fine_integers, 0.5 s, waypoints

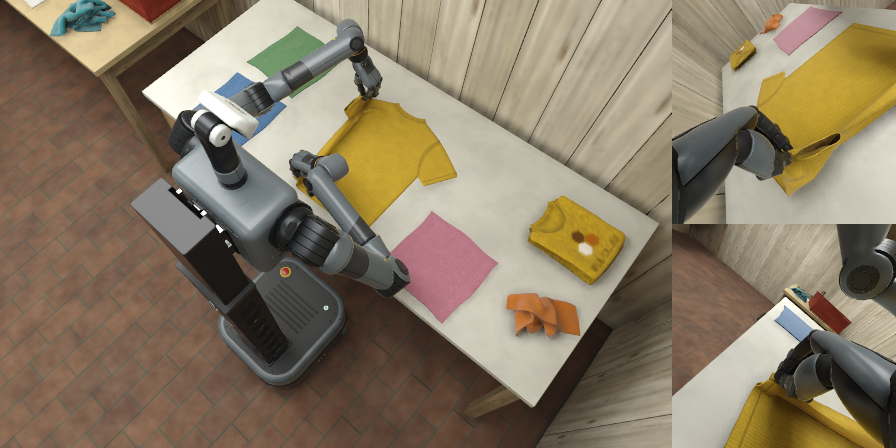R 312 102 851, 0 22 -98, 0 98 22, 0, tips 15 50 119, 24 52 124, 6 58 125, -13 50 121. L 657 126 916, -1 16 -99, -2 99 16, 0, tips 17 -45 121, 24 -56 125, 6 -56 124, -13 -49 121. Base. Camera -203 -606 2230, 30 32 -90, 67 -74 -4
31175,10171,85051,64,-31220,-3475,0,1492,5018,11869,2391,5162,12374,560,5808,12462,-1282,4988,12113,65729,12610,91615,317,-31254,-2513,0,1654,-4490,12088,2430,-5614,12499,560,-5609,12437,-1276,-4925,12107,0,0,0

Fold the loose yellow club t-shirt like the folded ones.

31196,9072,85194,68,-31092,-4448,0,2109,7209,10552,2201,3279,11401,560,4519,11855,-1297,4951,12099,65784,8717,91800,327,-31197,-3058,0,2152,-7355,10471,2229,-3386,11450,560,-4512,11907,-1284,-4917,12107,-4,0,0
